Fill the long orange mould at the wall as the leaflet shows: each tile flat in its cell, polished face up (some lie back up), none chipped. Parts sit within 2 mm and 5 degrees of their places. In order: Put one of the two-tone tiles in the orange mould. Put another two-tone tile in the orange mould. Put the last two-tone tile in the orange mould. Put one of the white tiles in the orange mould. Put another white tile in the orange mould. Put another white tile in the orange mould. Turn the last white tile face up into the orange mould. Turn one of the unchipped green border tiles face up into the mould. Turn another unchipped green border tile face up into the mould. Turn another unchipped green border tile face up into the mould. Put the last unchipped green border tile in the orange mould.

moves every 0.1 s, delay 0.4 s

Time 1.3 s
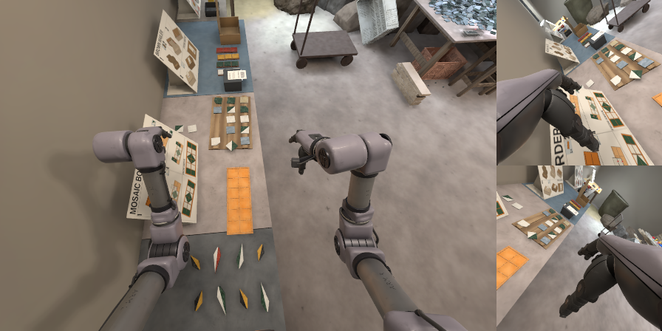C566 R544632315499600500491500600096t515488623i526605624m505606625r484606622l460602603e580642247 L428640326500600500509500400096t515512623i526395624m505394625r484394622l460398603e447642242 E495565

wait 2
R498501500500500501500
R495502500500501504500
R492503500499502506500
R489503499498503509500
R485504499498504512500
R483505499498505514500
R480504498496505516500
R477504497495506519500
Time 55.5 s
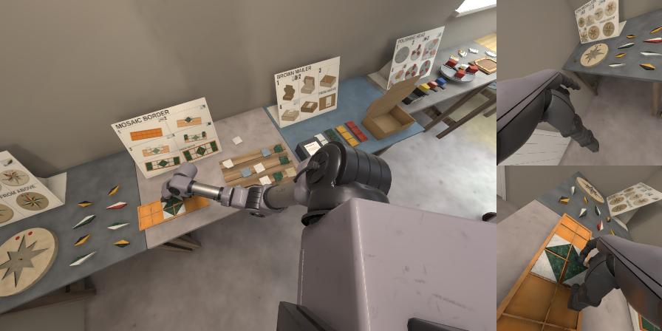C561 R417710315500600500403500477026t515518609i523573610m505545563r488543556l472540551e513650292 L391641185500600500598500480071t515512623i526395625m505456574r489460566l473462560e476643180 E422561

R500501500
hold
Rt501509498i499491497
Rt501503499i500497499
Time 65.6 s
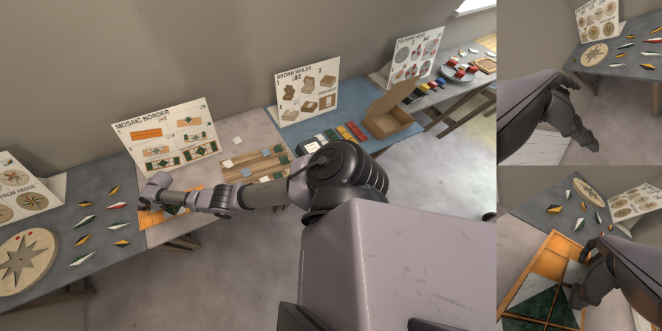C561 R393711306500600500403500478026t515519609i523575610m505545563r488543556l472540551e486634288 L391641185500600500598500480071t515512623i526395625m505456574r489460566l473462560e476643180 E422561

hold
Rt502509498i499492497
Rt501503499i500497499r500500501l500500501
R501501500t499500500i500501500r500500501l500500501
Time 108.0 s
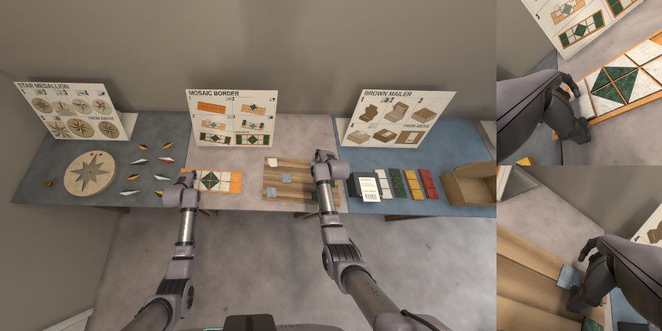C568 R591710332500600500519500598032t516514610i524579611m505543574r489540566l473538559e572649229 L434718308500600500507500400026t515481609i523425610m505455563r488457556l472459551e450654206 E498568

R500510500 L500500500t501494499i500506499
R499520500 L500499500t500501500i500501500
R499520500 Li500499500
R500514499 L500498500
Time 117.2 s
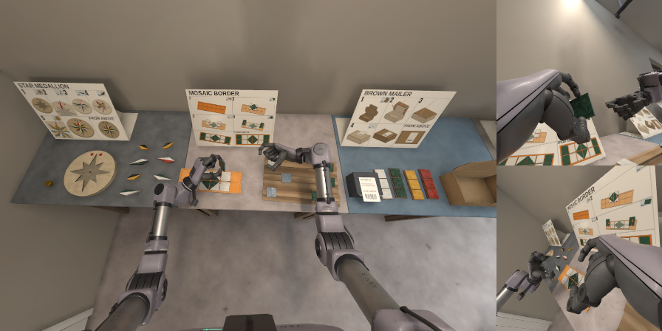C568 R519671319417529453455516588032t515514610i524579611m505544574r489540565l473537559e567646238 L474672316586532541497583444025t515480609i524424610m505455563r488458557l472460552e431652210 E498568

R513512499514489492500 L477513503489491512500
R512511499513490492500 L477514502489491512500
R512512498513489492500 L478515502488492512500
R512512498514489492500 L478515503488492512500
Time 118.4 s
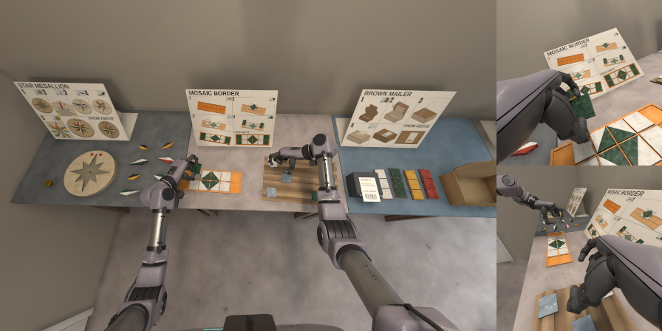C568 R537688317462582458419492557032t515514610i524579611m505544574r489540566l473537559e568642247 L441692320537587532490538408025t515480609i524424610m505455563r488458557l472460552e431652202 E498568

R513513498514489491500 L479518504488492512500
R512513497513490492500 L481524503489493511500
R512513496513489492500 L484531503491494510500
R513514497514489492500 L492532501494497506500
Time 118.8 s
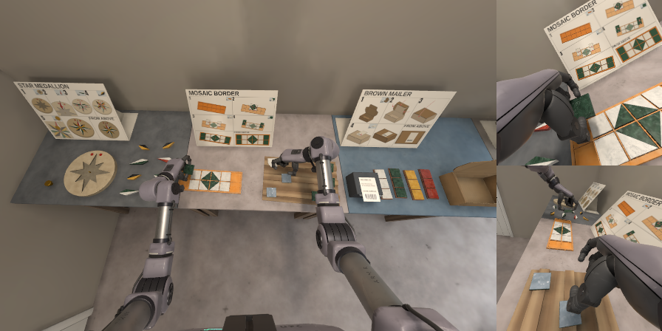C568 R543694316478593471409492541032t515514610i524579611m505544574r489540566l473537559e567643245 L430700321517597519497519402025t515480609i524424610m505455563r488458557l472460552e435653208 E498568

R512517497513490492500 L498528500
R508522497509493495500 L500517499
R503524499504497497500
R501516500502499499500 L501501500
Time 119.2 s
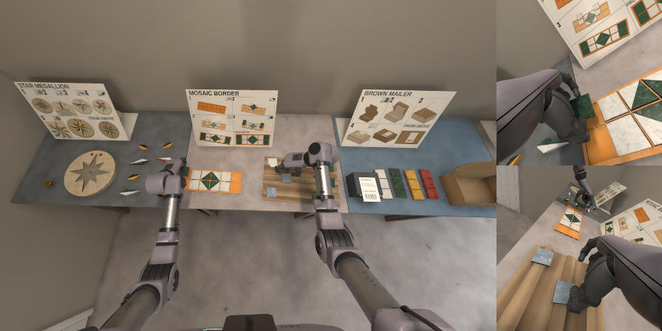C568 R549700316493599489403496525032t515514610i524579611m505544574r489540566l473537559e567645240 L421710322502600506505506400025t515480609i524424610m505455563r488458557l472460552e438652216 E498568

hold
hold
hold
hold
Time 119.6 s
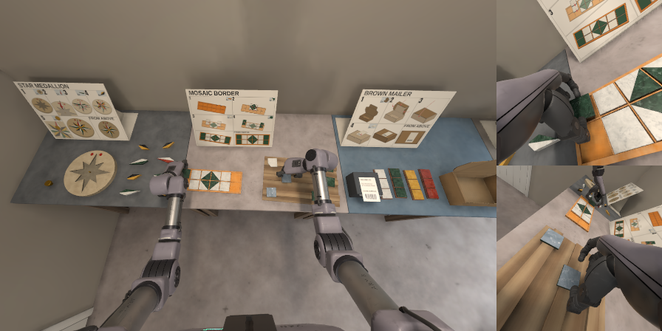C568 R552710316500600500401500516032t515514610i524579611m505544574r489540566l473537559e566647237 L421716322501600505505504400025t515480609i524424610m505455563r488458557l472460552e439651219 E498568

L500501500499498500500
L500503499499497500500
L501505500499498500500
L500506500
L499505500
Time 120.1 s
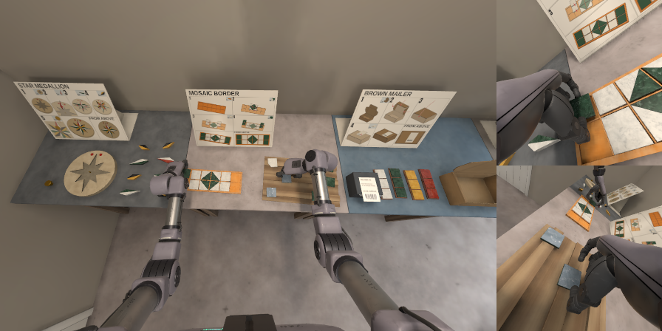C568 R552710315500600500401500516032t515514610i524579611m505544574r489540566l473537559e566647237 L421716322501600504505504400025t515480609i524424610m505455563r488458557l472460552e439651219 E498568

L499505500
L500503500
hold
hold
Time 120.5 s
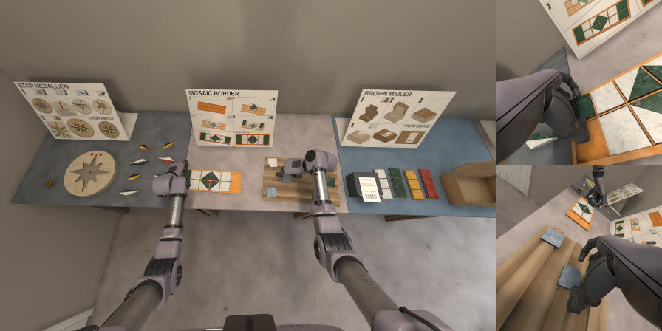C568 R552710316500600500401500516032t515514610i524579611m505544574r489540566l473537559e566647237 L421719321501600503508503400025t515480609i524424610m505455563r488458557l472460552e440651220 E498568

R500510500 L500500500t502492498i499508497r500500499l500500499
R500520501499500500500 L500499500t501497499i500503499l500500499
R499520500 Lt500501500i500499500r500500501l500500501
R499514500 L500499500r500500501l500500501
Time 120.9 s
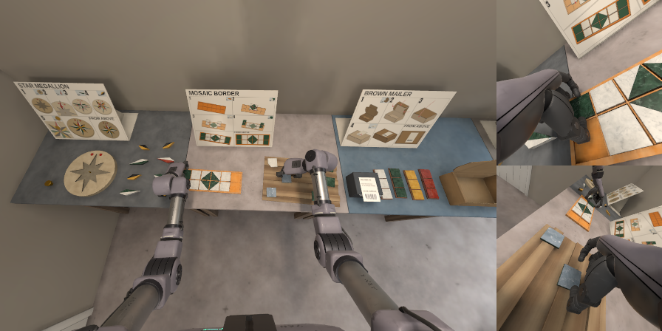C568 R552710316500600500401500516032t515514610i524579611m505544574r489540566l473537559e566647237 L421720321501600503508503400025t515480609i524424610m505455563r488458557l472460552e440651220 E498568

R500507500 L500498500i500498500
L500497500t500504501i500497502m500501503r500501502l500501502
Lt500505501i500498501m500501506r500501505l500501504
L500499500r500502506l500501504
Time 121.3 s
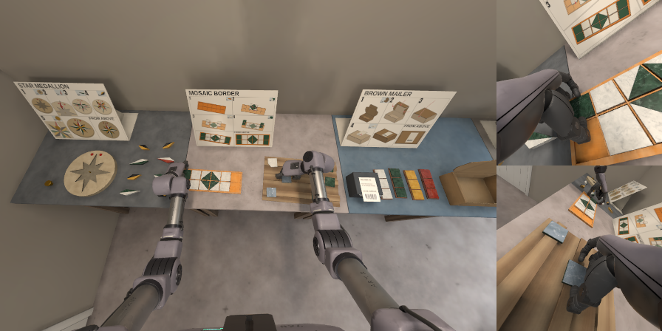C568 R552717316500600499401500516032t515514610i524579611m505544574r489540566l473537559e565646240 L421719321500600503508503400025t515480609i524424610m505455563r488458557l472460552e440651220 E498568

Lm500500506r500501505l500501504
Lm500500505r500501504l500501503
Rt500502499i500498499 Lm500500504l500501503
Rt500505499i499495499 Lm500500503r500500502l500501502
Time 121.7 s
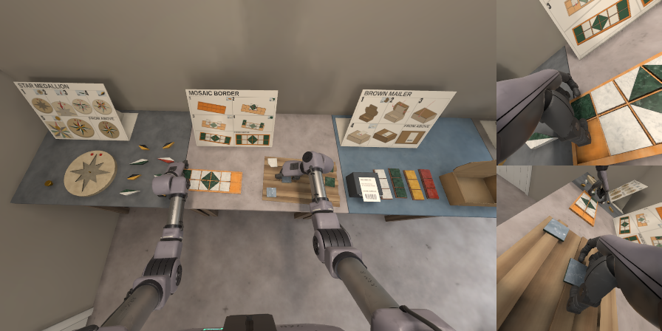C568 R552718316500600500401500516032t515514610i524579611m505544574r489540566l473537559e565646240 L421718321500600503508503400030t515484609i524421611m505456567r488459560l472461555e440651220 E498568

Rt500505499
Ri500496499
Ri500499499
Rt501505499i500495498m500500499r500500499l500500499
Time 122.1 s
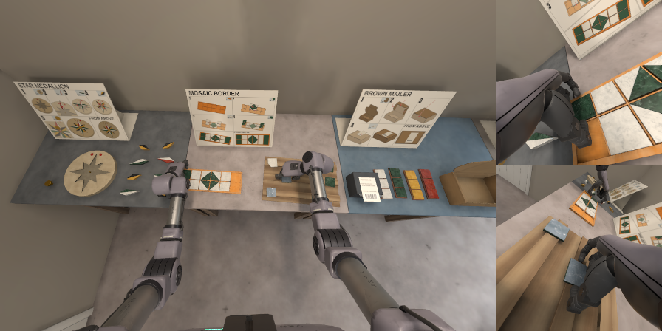C568 R552718316500600500401500516031t515515609i524578611m505544574r489540566l473537559e565646240 L421718321500600503508503400031t515485610i524421611m505456573r489460565l473462559e440651220 E498568

R500498500m500500497r500500497l500500498 L500498500
R500487500 L500487499
R499473500499501500500t500506499m500500497r500500497l500500498 L502475499501501499500
R495463501496503502500i499494499m500500497r500500497l500500498 L508468498504503496500
R491461502492506504500t500507498m500500497l500500498 L515466496508505492500
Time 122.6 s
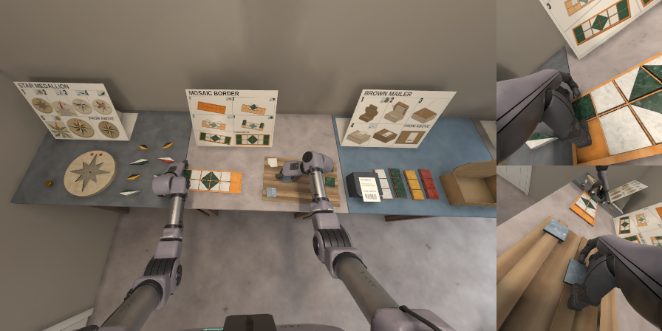C568 R552718316500600500401500516026t515518609i523574609m505544574r489540566l473537559e565646240 L421718321500600503508503400031t515485610i524421611m505456574r489460566l473462559e440651220 E498568

R488470502489509507500t501508498i499492498m500500497r500501497l500500498 L519472495510507489500
R485481502487510508500 L521480495511508488500
R484486502486510508500t501509498i499490497m500500497r500501498l500501498 L521483496512508488500
R484486503486511508500t501510497i499490496m500500497r500501498 L521484496512508487500
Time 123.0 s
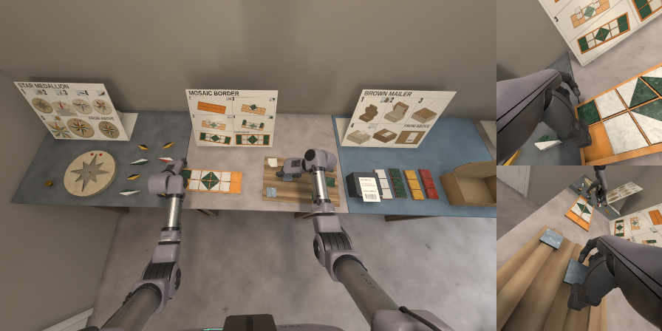C568 R551708316499600497402500518026t515519609i523575610m505544570r489540562l473537557e565647238 L423709321503600506506506400031t515485610i524421611m505456574r489460566l473462559e439652216 E498568

R485487502486511508500 L521484496511508487500
R485487502486511508500t502511497i499489496m500501498r500501498l500501498 L521484496512508487500
R485487502486511508500 L521485496512508487500
R485487502487511508500 L521485495511508487500
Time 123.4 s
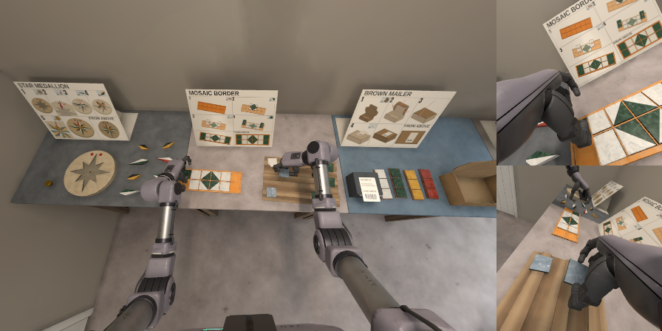C568 R544697316487597480406494532025t515519609i523575610m505544567r488541559l473538555e565645242 L432699320520596521497521402031t515485610i524421611m505456574r489460566l473462559e436653207 E498568

R485488501487511508500 L521485496512508487500
R485488501487510508500m500500499r500500499l500501499 L521486496512508487500
R485488501487510508500 L521486497511509487500
R485487501486511509500 L521485497512509487500
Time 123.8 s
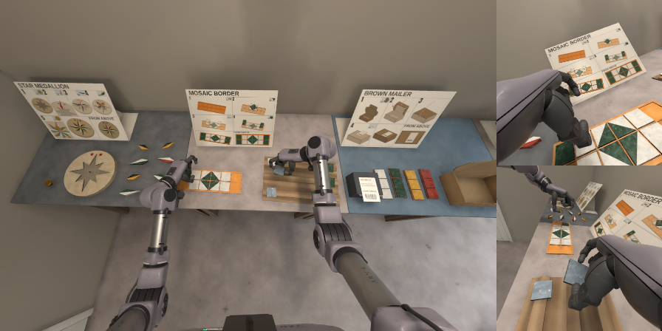C568 R537691316471589464413492549026t515519609i523575610m505545564r488543557l473539552e565643245 L442691318540586533491539408031t515485610i524421611m505456574r489460566l473462559e432652201 E498568

R485488501486511508500 L520485497512508488500
R486488500487511508500 L521485497511508488500
R485488500487511508500 L521485498511508487500
R485488501487511508500 L521485497511508487500
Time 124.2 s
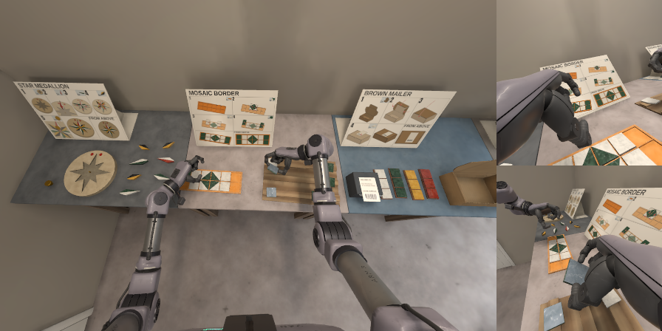C568 R530685316455576453423494564026t515519609i523575610m505545563r488543556l472540551e565643246 L453684317559570540489556418031t515485610i524421611m505456574r489460566l473462559e427651198 E498568

R485488501487511508500 L521485497512508487500
R485489500487510508500 L521486498512508487500
R485488499486510508500 L522486499511508488500
R484488499486511508500 L522485499511508488500
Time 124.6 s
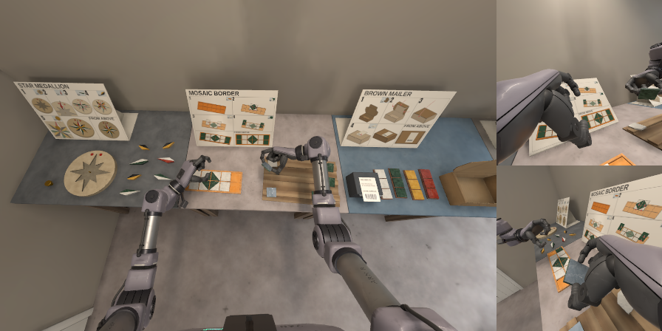C568 R523679316438559448435500576026t515519609i523575610m505545563r488543556l472540551e564644244 L463677315574551543491571430031t515485610i524421611m505456574r489460566l473462559e424651201 E498568

R485489499487511508500 L522485498512508488500
R484488499487511508500 L523486498512509488500
R484488500486511508500 L527487500510508489500
R484488500486511508500 L530489502508507490500
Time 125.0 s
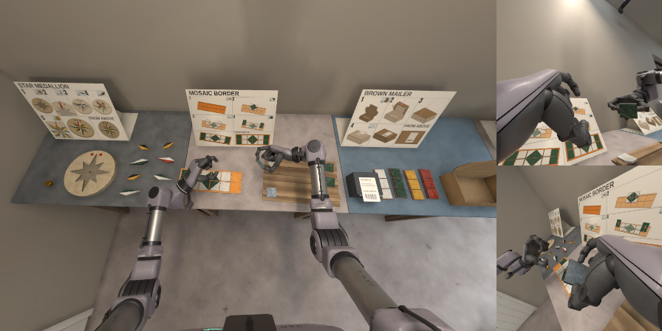C568 R515673316424540448448510585026t515519609i523575610m505545563r488543556l472540551e563646240 L473669314587529540498583444031t515485610i524421611m505456574r489460566l473462559e428651207 E498568

R485488499487511508500 L529493504505504494500
R485488498487511508500 L525497506502502498500
R487491498490508507500 L514500504
R490494499492506505500
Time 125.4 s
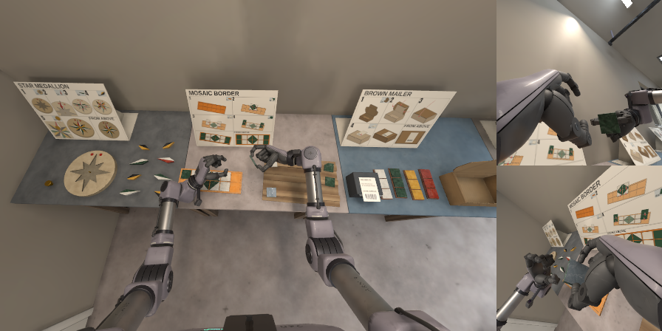C568 R508667316413520456461523589026t515519609i523575610m505545563r488543556l472540551e559648234 L484662313594507533508591459031t515485610i524421611m505456574r489460566l473462559e436651217 E498568

R494496500 L500500500500500500500
R498499500499501501500
hold
R501500500
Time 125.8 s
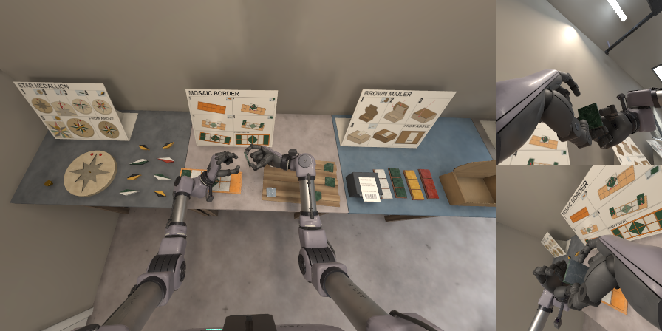C568 R501662316405503468471535589026t515519609i523575610m505545563r488543556l472540551e553650228 L494660315596500529511592463031t515485610i524421611m505456574r489460566l473462559e443651222 E498568

hold
hold
L508501505502498498500
L516501508504497497500
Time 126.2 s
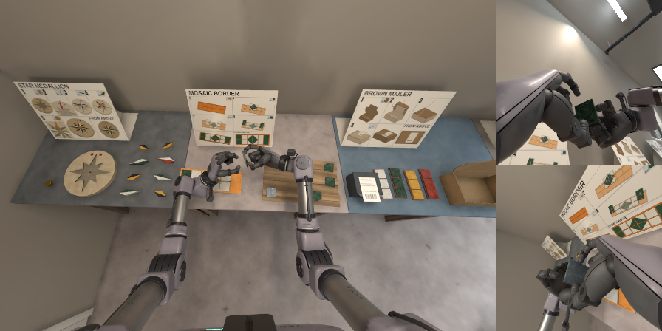C568 R500661316404499471473538588026t515519609i523575610m505545563r488543556l472540551e552651226 L494660315596500529511592463031t515485610i524421611m505456574r489460566l473462559e443651222 E498568

L517500508503498498500
L512500505
L506500502
hold
hold
